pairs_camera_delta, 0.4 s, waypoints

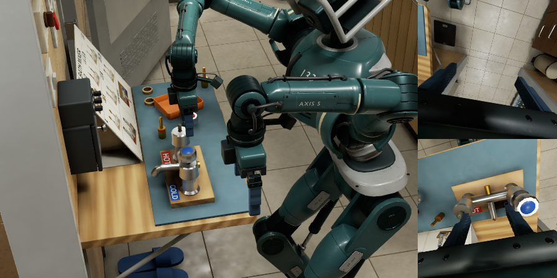R -58 -40 1869, 3 81 59, 18 58 -80, 65. L 73 95 1331, 4 81 59, 19 58 -80, 110. Base. Camera 1263, -4 -80 -59

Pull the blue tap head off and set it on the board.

R: position x=+2 y=+50 z=-63 rotation rx=-0.3 ry=+0.0 rz=+0.0 | L: position x=+0 y=+0 z=+0 rotation rx=+0.1 ry=+0.0 rz=+0.0 | base forward=+0 left=+0 turn_left=+0.0
